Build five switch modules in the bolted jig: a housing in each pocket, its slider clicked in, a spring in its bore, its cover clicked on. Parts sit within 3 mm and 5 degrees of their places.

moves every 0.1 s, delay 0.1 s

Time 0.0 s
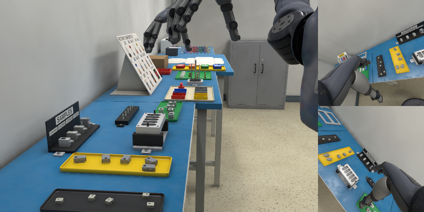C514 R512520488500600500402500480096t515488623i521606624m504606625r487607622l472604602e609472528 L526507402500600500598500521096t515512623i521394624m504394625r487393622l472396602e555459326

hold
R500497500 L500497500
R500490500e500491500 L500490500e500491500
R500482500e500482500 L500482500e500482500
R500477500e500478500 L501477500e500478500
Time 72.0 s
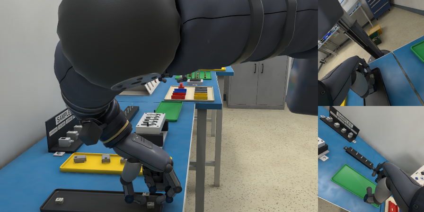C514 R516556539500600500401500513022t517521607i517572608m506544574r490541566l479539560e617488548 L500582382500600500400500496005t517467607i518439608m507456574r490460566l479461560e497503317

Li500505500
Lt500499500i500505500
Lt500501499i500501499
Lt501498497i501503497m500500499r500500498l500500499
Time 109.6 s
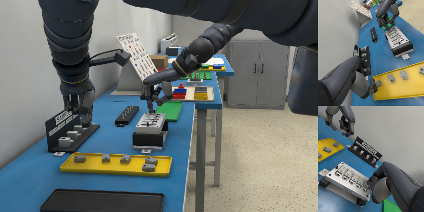C514 R499564483480598498403480513000t521544580i518546624m506543574r490540566l478539560e580497541 L462561434500600500513500401011t518471607i517435608m506456574r490459566l479461559e487484340

R499498499
R498495491
R500494484i500501500e487495493
R502499485i500498499e489496495
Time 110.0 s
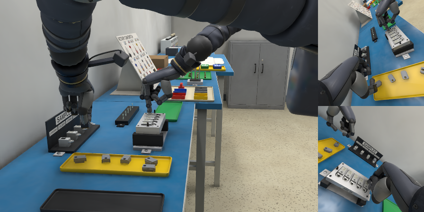C514 R499563480483598498402483513000t521544580i517551626m506543574r490540566l478539560e577495540 L462561435500600500513500401011t518471607i517435608m506456574r490459566l479461559e487484340

R501504491i500497499
R500509497
R500511500i500498499
R501514501i500500501
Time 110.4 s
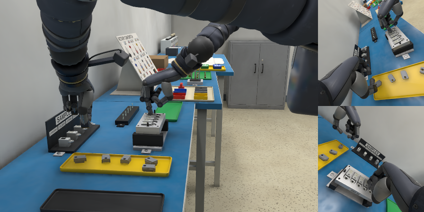C514 R499564477482598498403482513000t521544580i517547624m506543574r490540566l478539560e575496539 L462561435500600500513500401011t518471607i517435608m506456574r490459566l479461559e487484340

R502517501
R502517501
hold
hold
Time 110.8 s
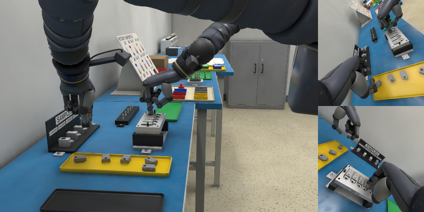C514 R499564477480598498403480513000t521544580i518546624m506543574r490540566l478539560e575497539 L462560434500600500513500401011t518471607i517435608m506456574r490459566l479461559e487484340

R501507500
R500498499
R498495492i499503501
R498494485i499502501e487495492
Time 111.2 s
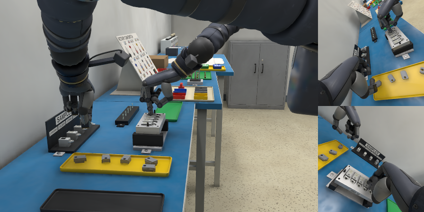C514 R499564476482598498402483513000t521544580i517547624m506543574r490540566l478539560e574496538 L462561435500600500513500401011t518471607i517435608m506456574r490459566l479461559e487484340

R500498487i500501500e488497492
R500503492
R500508497
R500512500
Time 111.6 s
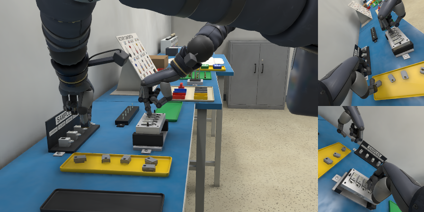C514 R498564471482598498402483513000t521544580i517548624m506543574r490540566l478539560e570496536 L462561434500600500513500401011t518471607i517435608m506456574r490459566l479461559e487484340

R501514501i499503501
R502517501
R502518501
Ri499504502
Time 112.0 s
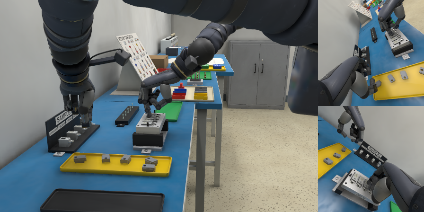C514 R498564471480598498403481513000t521544580i518546624m506543574r490540566l478539560e570498536 L462560434500600500513500401011t518471607i517435608m506456574r490459566l479461559e487484340

hold
hold
R501507500i499504501
R499498499
